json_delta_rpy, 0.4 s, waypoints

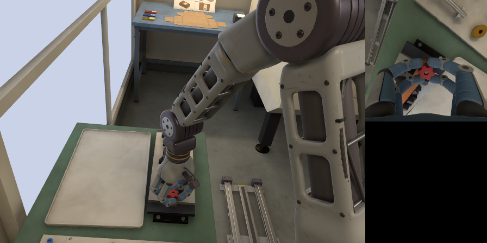R 531 -348 892, 0 1 -100, 84 55 0, 7, tips 18 -12 131, 18 10 132, -18 13 131, -18 -10 132. Base. Camera 577 201 1518, -7 -83 -56, -99 2 10

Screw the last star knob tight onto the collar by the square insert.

{"arm": {"position": {"x": 0.1, "y": 0.0, "z": -1.7}, "rotation": {"roll": -0.1, "pitch": 0.0, "yaw": -55.1}, "grip": 0.00, "thumb": {"thumb_x": 0.0, "thumb_y": 14.7, "thumb_z": -9.6}, "index": {"index_x": 0.0, "index_y": -19.9, "index_z": -13.9}, "middle": {"middle_x": 0.0, "middle_y": -21.3, "middle_z": -14.2}, "ring": {"ring_x": 0.0, "ring_y": 19.6, "ring_z": -13.9}}, "base": {"forward": 0.0, "left": -0.1, "turn_left": 0.0}}
